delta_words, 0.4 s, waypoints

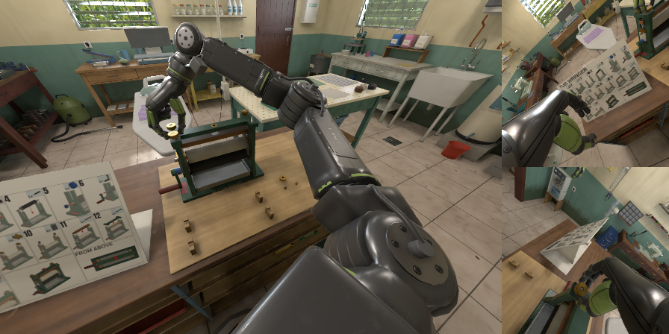R -221 244 420, 0 100 -1, -88 0 -47, 23, tips 15 28 124, 24 67 126, 6 65 126, -10 40 66, -22 39 60. L -465 188 -50, 1 100 0, 44 0 -90, 40, tips 14 -20 124, 24 -74 126, 7 -75 125, -10 -40 66, -22 -40 59. Base. Head -41 42. Camera 527, 0 67 74, 100 0 0

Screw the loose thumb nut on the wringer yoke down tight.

R cw 23 close 19t501516495i499490497m500492496r500500497l501500497 L near 1 tipaway 0 open 1t500500500i500500500m500500500r500500500l500500499 B500500500 E501500
